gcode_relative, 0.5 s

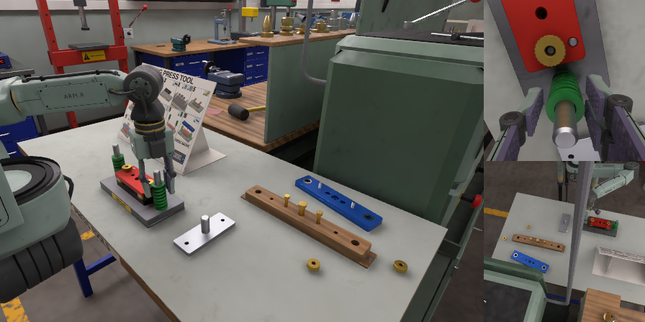R 511 131 85, 1 1 -100, 96 -27 0, 40. Base. Camera 198 -429 485, 65 60 -47, 68 -73 2

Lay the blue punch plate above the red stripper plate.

G91 G1 X26.8 Y-22.1 Z70.5 A0.0 B-0.1 C0.3 S75.5
